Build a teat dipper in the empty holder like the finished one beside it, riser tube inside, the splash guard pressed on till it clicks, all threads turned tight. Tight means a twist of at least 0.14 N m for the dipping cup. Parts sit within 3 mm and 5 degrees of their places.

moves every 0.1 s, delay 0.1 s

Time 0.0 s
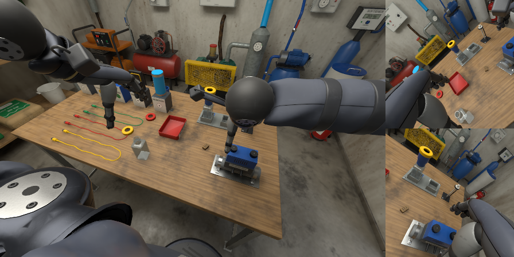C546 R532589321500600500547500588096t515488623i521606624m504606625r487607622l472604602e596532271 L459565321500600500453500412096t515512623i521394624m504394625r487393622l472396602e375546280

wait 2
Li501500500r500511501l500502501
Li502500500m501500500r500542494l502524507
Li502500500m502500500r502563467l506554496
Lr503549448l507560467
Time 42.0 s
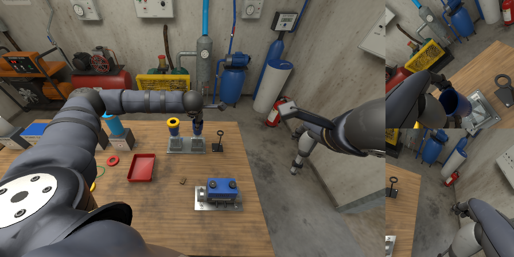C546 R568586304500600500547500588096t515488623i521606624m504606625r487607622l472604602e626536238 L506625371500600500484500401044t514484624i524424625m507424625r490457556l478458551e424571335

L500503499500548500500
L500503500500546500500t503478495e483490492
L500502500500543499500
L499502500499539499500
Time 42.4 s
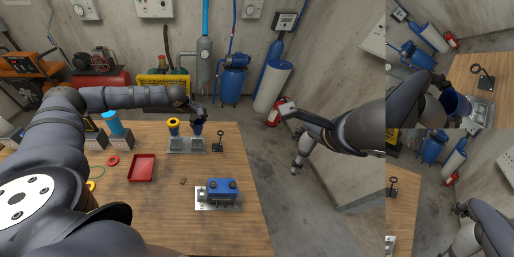C546 R568586304500600500547500588096t515488623i521606624m504606625r487607622l472604602e626536238 L506625371499600500424499435044t515483624i524424625m507424625r490457556l478458551e413567330

L500502500499537500500
L500502500500537500500
L500502500500538499500
L500502499500541500500
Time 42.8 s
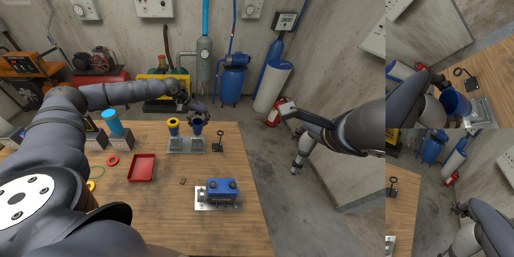C546 R568586304500600500547500588096t515488623i521606624m504606625r487607622l472604602e625536238 L506625371499600500401499484044t516483624i524424625m507424625r490457556l478458551e413567330

L500503499500545500500e529507513
L500503499499548500500
L500502500499549500500
L500503499500549500500
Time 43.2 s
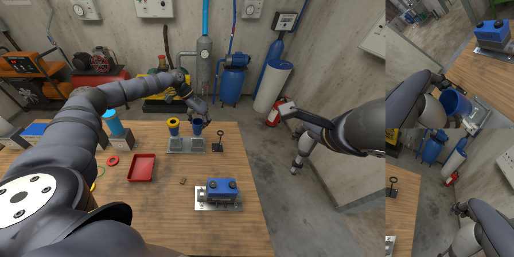C546 R568586304500600500547500588096t515488623i521606624m504606625r487607622l472604602e626536238 L506625371500600500413500549044t516483624i524424625m507424625r490457556l478458551e425570335

L500503499500549500500e550497512
L499502499500542501500
L499502499500532501500
L499502500499519501500
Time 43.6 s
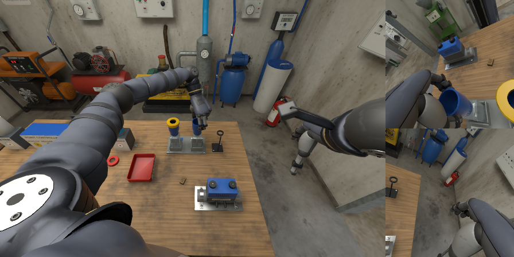C546 R568586304500600500547500588096t515488623i521606624m504606625r487607622l472604602e625536238 L506625371500600501459500591044t516483624i524424625m507424625r490457556l478458551e443570340

L499502500t500478496
L499502500500502500500
hold
Lt501480497i498510499m499509498
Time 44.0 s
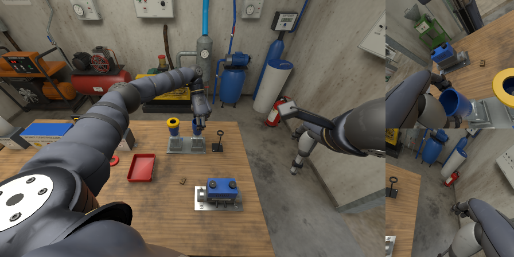C546 R568586304500600500547500588096t515488623i521606624m504606625r487607622l472604602e625536238 L506625371500600500470500595044t515484624i524424625m507424625r490457556l478458551e449570340

Lt501491499i499505499m500504499
Lt501500500i500499500m501500500
Lt500501500i500498500m500498500
L500502500500499501500t500502500i500497500m500497500
L500502500500492500500t500503500i500496500m500496500e494498501
L500500500500483500500t500507500i500493500m500493500r500501502l500501501
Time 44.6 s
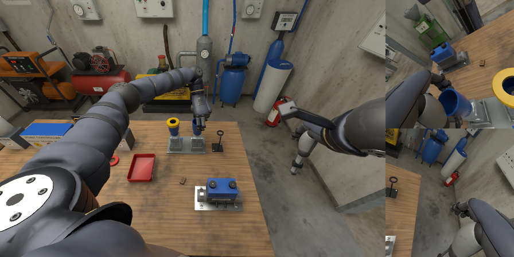C546 R568586304500600500547500588096t515488623i521606624m504606625r487607622l472604602e625536238 L506626371500600500470500595049t515486624i524422625m507422625r490457556l478458551e449570340

L499499500500471500500t500505500i500495500r500502506l501502505
L499499499500460500500r500501504l501501504
L499499500500454499500i500499500r500503504l501502504e452498490
L500499500500453499500r500502504l501502503
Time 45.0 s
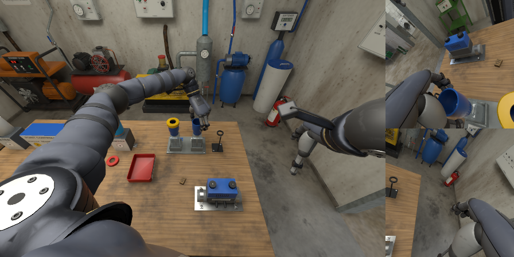C547 R568586304500600500547500588096t515488623i521606624m504606625r487607622l472604602e625536238 L506626371499600500434499575061t515492624i524416625m507415625r490459561l478460555e437570339

L500499500500452500500
L500499500500452500500l500500502
L500499500500455499500r500499502
L500499499500460499500t500499500e478488490
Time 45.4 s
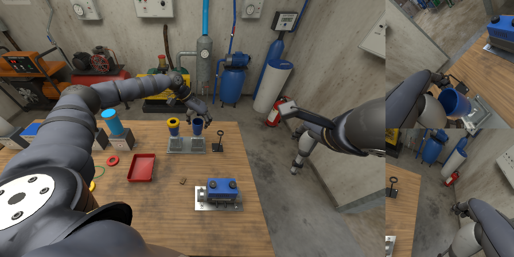C546 R568586304500600500547500588096t515488623i521606624m504606625r487607622l472604602e626536238 L506626371499600500401499514062t515492624i524415625m507415625r490461564l479462558e419568333

L500499499500463499500l500499501
L501499500500464499500
L501500500500464500500
L501500500500463500500
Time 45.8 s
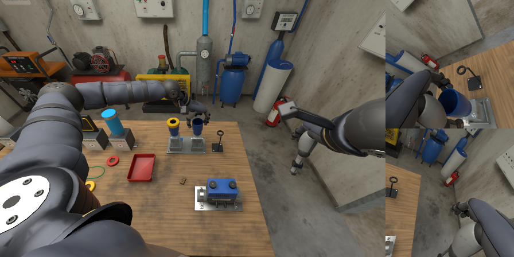C546 R568586304500600500547500588096t515488623i521606624m504606625r487607622l472604602e626536238 L506626371500600500409500458061t515491624i524415625m507415625r490460566l478461559e412564330

L500499500500461500500
L500499501500458500500
L500500501500455500500
L500500501500453500500
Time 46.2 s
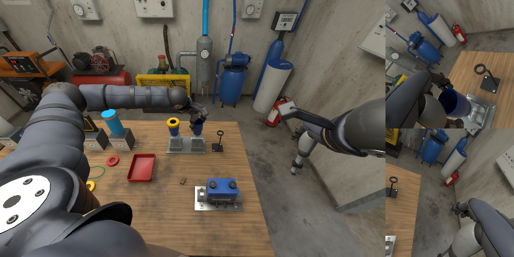C546 R568586304500600500547500588096t515488623i521606624m504606625r487607622l472604602e626536238 L506626371500600500447500415061t515491624i524415625m507415625r490460566l478461559e415565331

L500500501500452501500
L500500501500454501500e540505514
L500500500500462501500
L500499500500473501500
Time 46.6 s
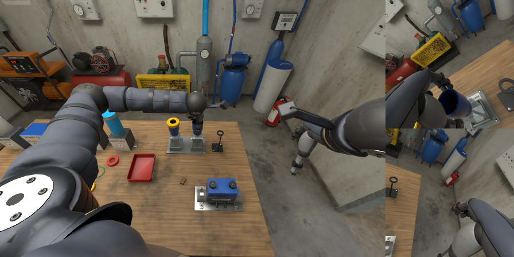C546 R568586304500600500547500588096t515488623i521606624m504606625r487607622l472604602e625536238 L506625371501600500513500401061t515491624i524415625m507415625r490460566l478461559e428568337

L500500499499486501500
hold
hold
L499500500500500500500
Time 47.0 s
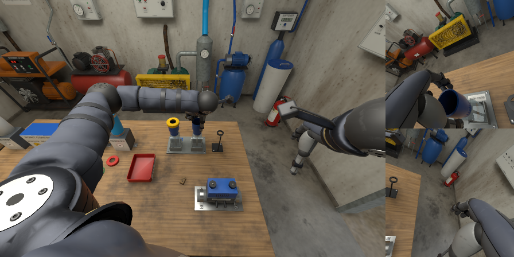C546 R568586304500600500547500588096t515488623i521606624m504606625r487607622l472604602e625536238 L506625371500600500537500407061t515491624i524415625m507415625r490460566l478461559e435569338

Lt500495500i500505500m500505500
hold
Lt500495500i500505500m500505500
Lt500496500i500505500m500505500
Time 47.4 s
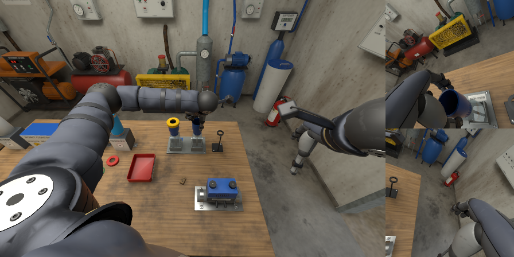C546 R568586304500600500547500588096t515488623i521606624m504606625r487607622l472604602e625536238 L506625371500600500537500407053t515487624i524420625m507419625r490460566l478461559e435569338

Lt500496500i500505500m500505500
Lt500501500i500505500m500505500
Lt500496500i500501500m500502500
Lt501486498i499504499m499504498r500500498l501500498
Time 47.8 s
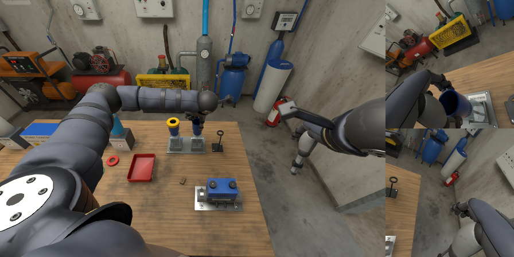C546 R568586304500600500547500588096t515488623i521606624m504606625r487607622l472604602e625536238 L506625371500600500537500407048t515487624i524424625m507424626r490460566l478461559e435569338

Lt501477496i499507498m499507497r500500497
Lt501478496i499510498m500510497r500500497l501500497
L500500500500503500500t501479496i499512498m500512497r500500497
L500500500500512500500r500500497l501500498
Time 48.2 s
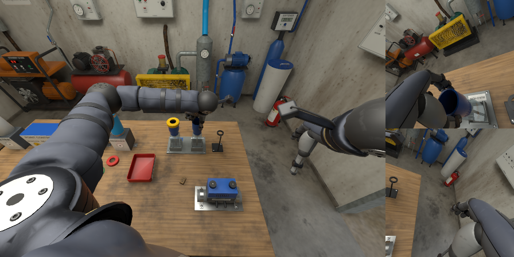C547 R568586304500600500547500588096t515488623i521606624m504606625r487607622l472604602e625536238 L506625371500600500537500407045t515483624i524424625m506423625r490460563l479461556e435569338

L500500500500524500500r500500497l500500498
L500500500500538500500t501478496r500500497l500500498e467491491
L500500500500549500500
L500500499500553499500r500499497l500499498
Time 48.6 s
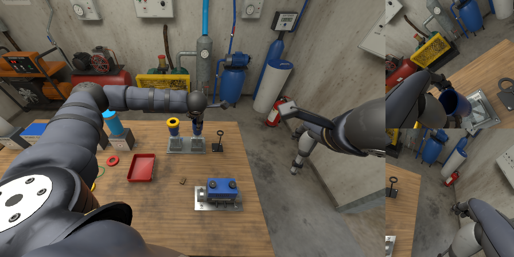C546 R568586304500600500547500588096t515488623i521606624m504606625r487607622l472604602e625536238 L506625371499600499494499400044t515483624i524424625m506424625r490460559l479461554e427567336

L500500499500552499500e466491485
L500500499500546499500
L500500500500540499500r500499499l500499499
L500500500500538499500
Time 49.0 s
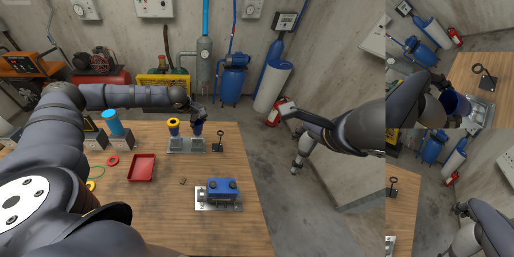C546 R568586304500600500547500588096t515488623i521606624m504606625r487607622l472604602e626536238 L506626370499600500429499429044t515483624i524424625m506424625r490459557l478460552e414564331

L500500501500537500500
L500500501500536500500m500511498r499499499l500499499e505499503
L500500500500536499500
L500500500500538499500e514504507
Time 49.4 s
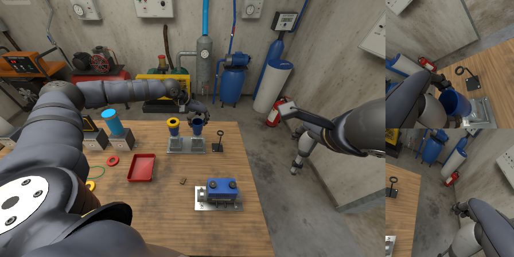C546 R568586304500600500547500588096t515488623i521606624m504606625r487607622l472604602e626536238 L506625371499600500403499476044t515483624i524424625m506424625r490458556l478458551e413563330

L501500499500540500500
L501500499500543500500
L500500499500549500500
L500500499500553500500e548505516
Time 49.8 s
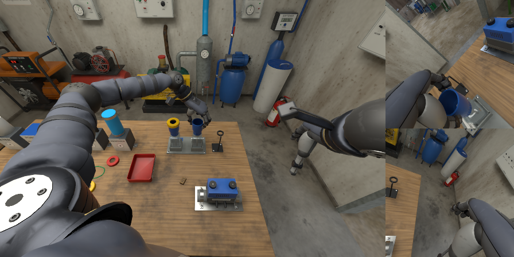C546 R568586304500600500547500588096t515488623i521606624m504606625r487607622l472604602e626536238 L506626371499600500407500536044t515483624i524424625m506424625r489458556l478458551e422567334

L501501500500554500500
L501500500500548500500
L500500499500537500500
L499500499501524500500
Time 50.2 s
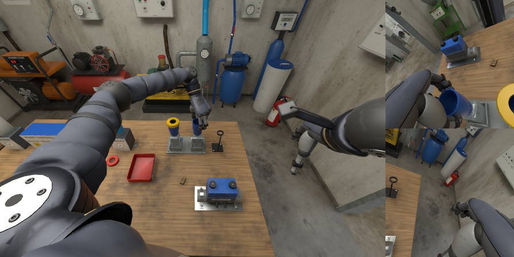C547 R568586304500600500547500588096t515488623i521606624m504606625r487607622l472604602e625536238 L506625370500600499455501589044t515483624i524424625m506424626r489458556l478458551e442568340

L499500500501511501500
hold
hold
hold
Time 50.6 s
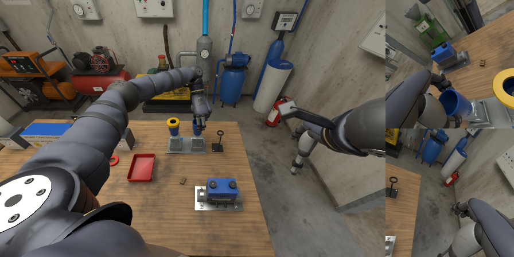C546 R568586304500600500547500588096t515488623i521606624m504606625r487607622l472604602e625536238 L506626371500600500469500595044t515483624i524424625m506424626r489458556l478458551e448568340

Lt500489499i499505500m500506499
Lt501500500i499500500m500501500
Lt500501500i500499500m500499500
L500500500500497500500t500502500i500497500m500497500e497497500
L500500500500488500500t500503500i500496500m500496500e489497500
L500500500500478500500t500507500i500493500m500492500r500501502l500501501
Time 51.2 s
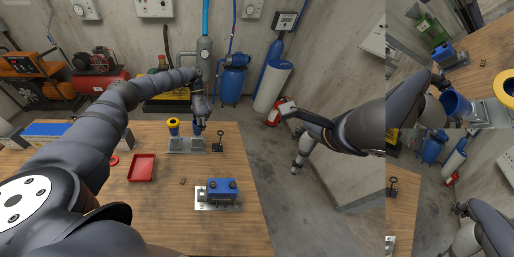C546 R568586304500600500547500588096t515488623i521606624m504606625r487607622l472604602e625536238 L506625370500600500468500595049t516486625i524422625m506422626r489458556l478458551e448568341

L499500500500464500500t500505500m500494500r501503503l501503503
L499500500500452499500r500501506l500501504e449498490
L499500500500447499500r500500504l501501503
L499499499500447499500r500500503l501501505
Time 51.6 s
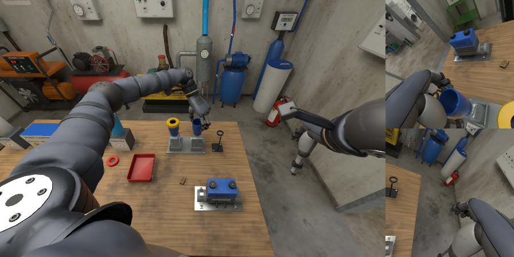C547 R568586303500600500547500588096t515488623i521606624m504606625r487607622l472604602e625536238 L506626371499600500426499567061t515491625i524416625m506415626r490460560l478460554e433568338

L500499499500452499500r500500502
L501499500500457499500r500500502l500500504e471485488
L501500500500461500500r500500502l500500502
L500500500500464500500r500500502
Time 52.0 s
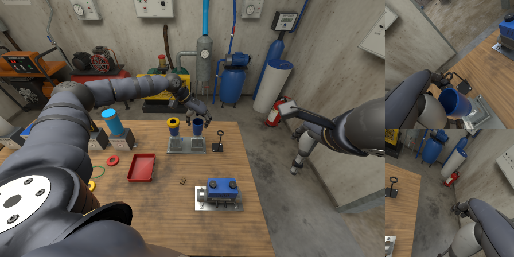C546 R569586304500600500547500588096t515488623i521606624m504606625r487607622l472604602e626536238 L506626371499600500400499501062t515492625i524415625m506415626r490460563l479461559e417564332

L500500499500466500500r500500502
L500499499500466500500
Re500499500 L500500500500464500500e499503499
L501500500500462500500
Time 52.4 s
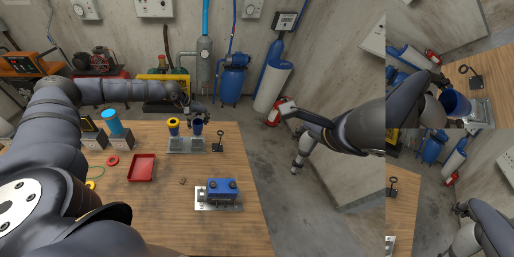C546 R568586304500600500547500588096t515488623i521606624m504606625r487607622l472604602e626536238 L506626370499600500413499451062t515492625i524415625m506415626r490460566l478461560e413560330

L501500501500459500500
L500500501500454500500
L500500501500450500500
L500500501501448500500e539503516
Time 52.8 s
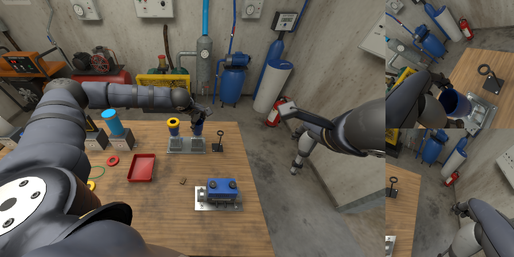C546 R568586304500600500547500588096t515488623i521606624m504606625r487607622l472604602e626536238 L506626371500600499457499410062t515492625i524415625m506415626r490460566l479461560e417563333

L500500501501450500500
L500499500500459501500
L500499499499471501500
L500500500500486501500
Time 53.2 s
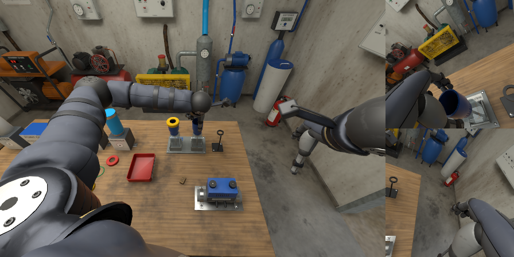C547 R568585304500600500547500588096t515488623i521606624m504606625r487607622l472604602e625535238 L506625371501600500525500403062t515492625i524415625m506415626r490460566l479461560e432564338

L499501500500496501500
hold
hold
Lt500495500i500505500m500505500
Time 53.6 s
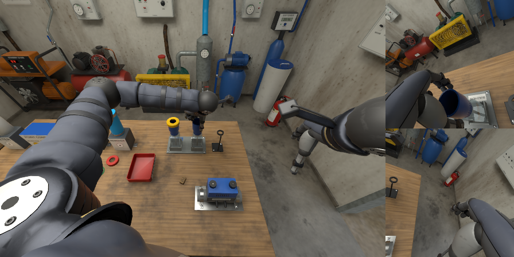C546 R568585304500600500547500588096t515488623i521606624m504606625r487607622l472604602e625535238 L506625371500600500537500407062t515492625i524415625m506415626r490460566l479461560e436565339

hold
Li500505500m500505499
Lt499496500i500505500m500506499
Lt499496500i500505500
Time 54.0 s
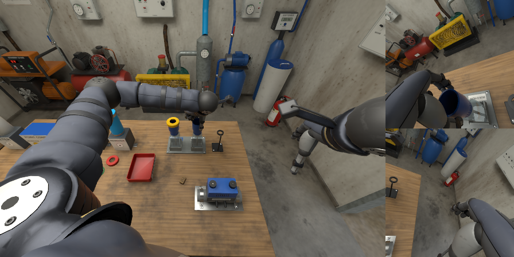C546 R568585304500600500547500588096t515488623i521606624m504606625r487607622l472604602e625535238 L506625371500600500537500407051t515487625i524421625m506421625r490460566l479461560e436565339

Lt500496500i500505500m500505500
Lt500501500i500499500m500504500
Lt500494499i499502500m500502500
Lt501484498i499506499m500504499r500500497l501500498
Lt502477495i499511498m500508497
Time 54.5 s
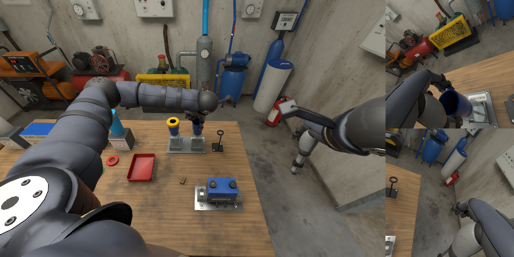C546 R568585304500600500547500588096t515488623i521606624m504606625r487607622l472604602e625535238 L506625371500600500537500407047t515486625i524423625m506425625r490460566l479461560e436565339

L500500500500503500500t501479496m500509497r500500497l501500497
L500500500500513500500t501478496i499513498m500511497r500500497
L500500500500526499500l501500497
L500500500499540499500r500500497e467493490
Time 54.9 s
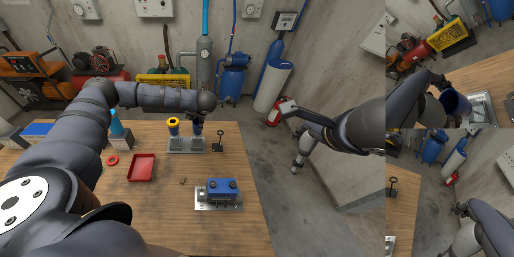C547 R568585304500600500547500588096t515488623i521606624m504606625r487607622l472604602e625535238 L506625371500600500529500404044t515484624i524424625m506425625r490460562l479461557e433565339

L500500499499549500500
L500500499500552500500r500499497l500500498
L500500499500550499500e469493486
L500500499500544499500
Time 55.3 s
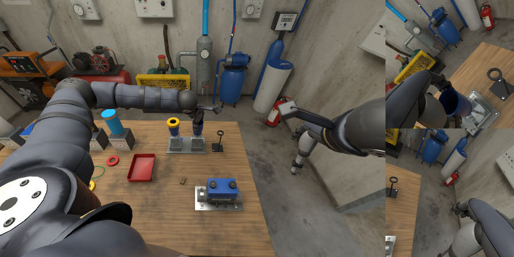C546 R568586304500600500547500588096t515488623i521606624m504606625r487607622l472604602e626536238 L506626371499600500464499407044t515484624i524425625m506425625r490460559l479461554e419563333

L500500499500539499500r500499498l500499499e488491494
L500500500500536500500
L500500501500534500500
L500500501500534500500r499499499l500499499
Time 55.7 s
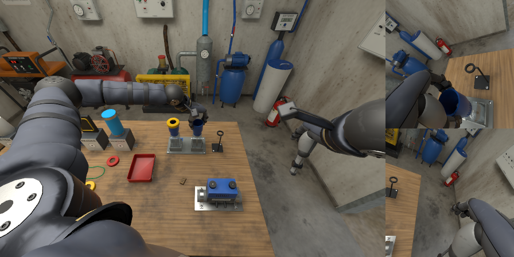C546 R568586304500600500547500588096t515488623i521606624m504606625r487607622l472604602e626536238 L506626371499600500417500444044t515484624i524425625m506425625r490459557l479460552e413560330

L500500500500534500500
L500500499500537500500e511516505
L500500499500540500500
L500500499500544500500
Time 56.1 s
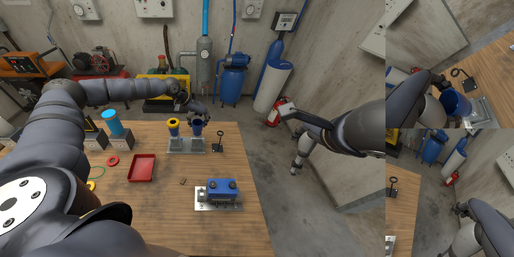C546 R568586304500600500547500588096t515488623i521606624m504606625r487607622l472604602e625536238 L506626371499600500400499493044t515484624i524425625m506425625r490458556l478459551e415564332

L500500500500548500500
L501500500500552500500
L501500499500554500500e552502514
L500500499500550500500
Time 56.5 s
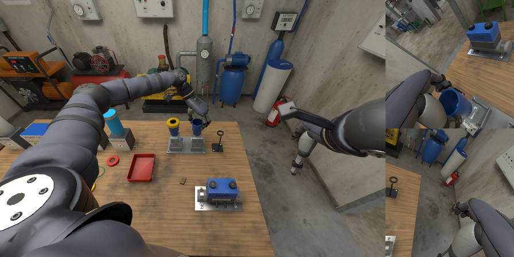C547 R568586304500600500547500588096t515488623i521606624m504606625r487607622l472604602e626536238 L506626371500600500419500559044t515484624i524425625m506425625r490458556l478459551e430569337

L500500499501540501500
L499499499501527501500
L499499500500513501500
hold
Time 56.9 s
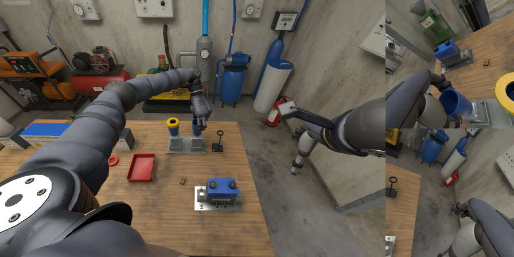C547 R568586304500600500547500588096t515488623i521606624m504606625r487607622l472604602e625535238 L506626370500600500466500594044t515484624i524425625m506425625r490458556l478459551e447569340

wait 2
Lt501486498i499507499m500506499l500499500
Lt500498500i500501500m500501500l500499500
Lt500501500i500499500m500499500l500501500
L499500500501498500500t500502500i500498500m500498500l500501500
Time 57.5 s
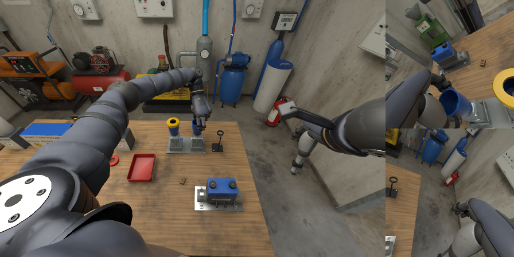C546 R568586304500600500547500588096t515488623i521606624m504606625r487607622l472604602e625536238 L506626370500600500469500595045t515485624i524424626m506425625r490458556l478458551e449569340

L499500500500489500500t500503500i500496500m500497500
L500500500500477500500t500505500i500494500m500493500r500501502l501500501e477498498
L500500500500463500500t500505500i500493500m500493500r501503503l501502503
L499500500500453500500m500495500r500501506l501501505
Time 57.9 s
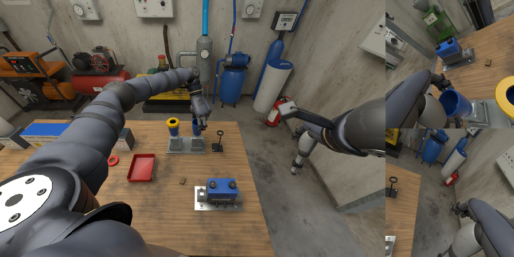C547 R568586304500600500547500588096t515488623i521606624m504606625r487607622l472604602e625536238 L506626371499600500453500588054t514489625i524419626m506420625r490458556l478459552e443568340

L499500500500448499500t501501500i500498500r500500504e447497486
L500499500500447499500r500500503l501500502
L500498499500451499500r500500502l500500502
L501499499500457499500r500500502l500500502e472485489
